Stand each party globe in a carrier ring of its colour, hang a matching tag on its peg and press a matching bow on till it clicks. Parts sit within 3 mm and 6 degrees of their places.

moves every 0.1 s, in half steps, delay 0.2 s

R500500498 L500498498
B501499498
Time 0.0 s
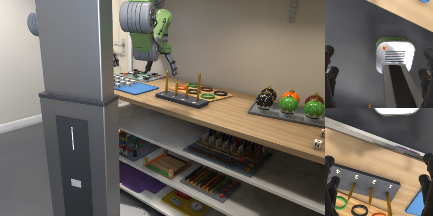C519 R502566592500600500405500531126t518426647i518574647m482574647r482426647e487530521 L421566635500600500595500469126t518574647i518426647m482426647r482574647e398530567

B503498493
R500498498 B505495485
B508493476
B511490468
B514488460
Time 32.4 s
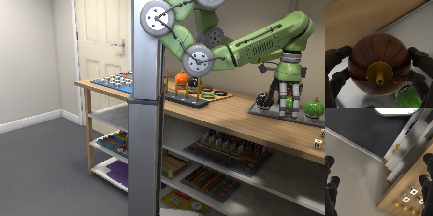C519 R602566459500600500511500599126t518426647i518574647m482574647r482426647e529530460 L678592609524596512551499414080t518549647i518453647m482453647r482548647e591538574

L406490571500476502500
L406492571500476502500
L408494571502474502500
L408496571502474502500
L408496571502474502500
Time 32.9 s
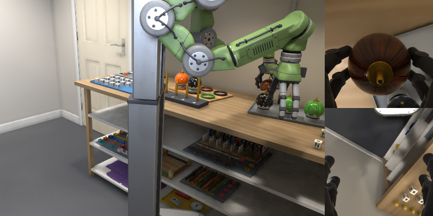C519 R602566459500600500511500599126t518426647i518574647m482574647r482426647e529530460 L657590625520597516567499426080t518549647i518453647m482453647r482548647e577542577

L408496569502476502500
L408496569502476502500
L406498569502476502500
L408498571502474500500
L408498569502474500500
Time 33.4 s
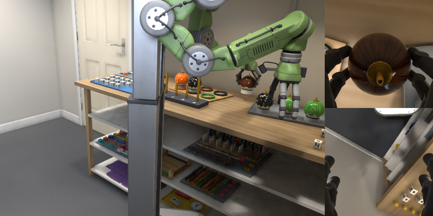C519 R602566459500600500511500599126t518426647i518574647m482574647r482426647e530530460 L633589644515597520582500442080t518549647i518453647m482453647r482548647e568543580

L408498569502474500500
L408498569502476500500
L408498569504476500500
L406496569504476500500
L408496567504476500500
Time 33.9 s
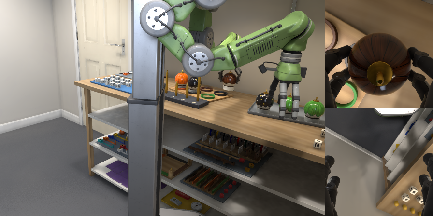C519 R602566459500600500511500599126t518426647i518574647m482574647r482426647e530530460 L608589664509597524593500464080t518549647i518453647m482453647r482548647e562544585

L415498563504476500500
L421502558504478498500
L439504546504484498500
L459508530502490500500
L479506512502494500500
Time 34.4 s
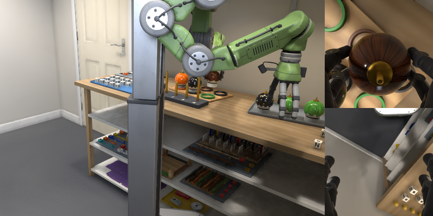C519 R602566459500600500511500599126t518426647i518574647m482574647r482426647e530530460 L585590682505596528599500484080t518549647i518453647m482453647r482548647e557542592

hold
L498498496
hold
hold
hold
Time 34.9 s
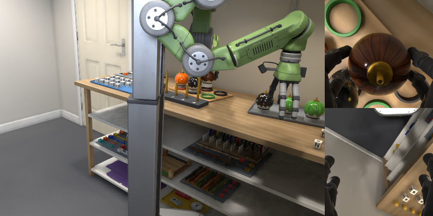C519 R602566459500600500511500599126t518426647i518574647m482574647r482426647e530530460 L580591686503596529599500489080t518549647i518453647m482453647r482548647e556542594

L498508500
L498518502
L496522500
L498520498
L498518498
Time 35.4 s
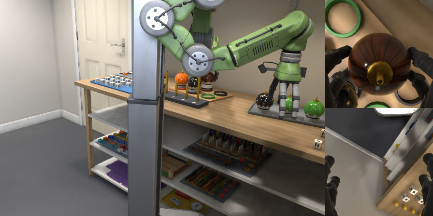C519 R602566459500600500511500599126t518426647i518574647m482574647r482426647e530530460 L580594687503596529599500489080t518549647i518453647m482453647r482548647e556543595

L498514498
L498508498
hold
hold
hold
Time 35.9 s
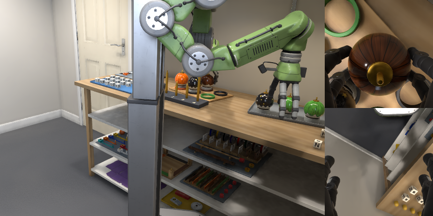C519 R602566459500600500511500599126t518426647i518574647m482574647r482426647e530530460 L580598686503596529599500489080t518549647i518453647m482453647r482548647e556544594

hold
Lt500494500i500512500m500510500r500486500
Lt500498500i500504500m500503500r500495500
Lt500501500i500499500m500499500r500501500
Lt500501500i500499500m500499500r500501500
Lt500502500i500498500m500498500r500502500
Lt500502500i500498500m500498500r500502500
Lt500505500i500494500m500494500r500505500
Lt500504500
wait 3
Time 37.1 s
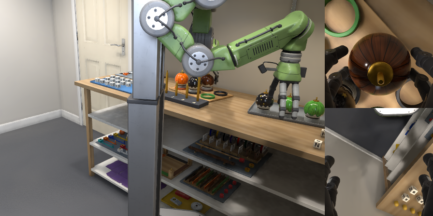C519 R602566459500600500511500599126t518426647i518574647m482574647r482426647e530530460 L580598686503596529599500489094t518555647i518446647m482446647r482555647e556544594

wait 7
L501476490t500504500i500496500m500495500r500504500
L504452480498498500500
L510430461
L516422441496496500500
L522424422494494499500i500499500
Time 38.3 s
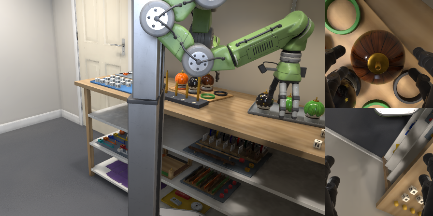C519 R602566459500600500511500599126t518426647i518574647m482574647r482426647e530530460 L580592684503596529599500490101t518559647i518442647m482442647r482558647e556543593

L526434410492492499500
L531458401490490499500
L535478393490490497500
L542492392490490499500
L547498394490490499500
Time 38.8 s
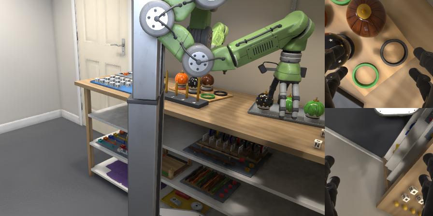C519 R602566459500600500511500599126t518426647i518574647m482574647r482426647e530530460 L587577662503597525600498496102t518559647i518441647m482441647r482558647e556541582

L555500399490490499500
L561502400488490499500
L566502404488488499500
L570504407488488499500
L574504411490488499500
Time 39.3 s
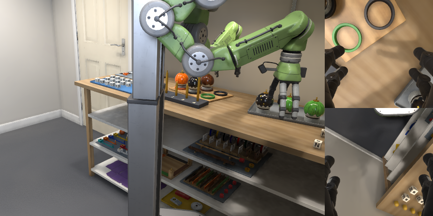C519 R602566459500600500511500599126t518426647i518574647m482574647r482426647e530530460 L600576636502598518600497506102t518559647i518441647m482441647r482558647e554542570

L576504411490490499500
L575504413488490499500
L575502413488488499500e530490499
L574502413490488499500e532488497
Re500502500 L574502413490488499500e533484495
